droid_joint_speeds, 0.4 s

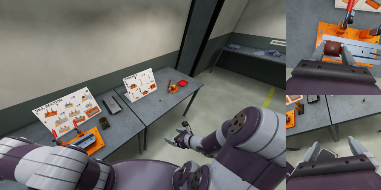R joints 35 -15 39 146 97 41 15, 293 -174 1111, 55 41 -73, 59 -81 -1, 94. L joints 82 6 72 67 49 23 93, 182 609 1000, 33 27 -90, 64 -77 1, 55. Torso joints 827. Base. Camera 22 5 1708, 73 2 -69, 3 -100 0

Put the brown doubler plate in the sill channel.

[0.00, 0.00, 0.00, 0.00, 0.00, 0.00, 0.00, 0.00, 0.07, 0.11, -0.04, -0.09, -0.02, 0.04, -0.03, 0.52, 0.000, 0.000, 0.000, 0.000]
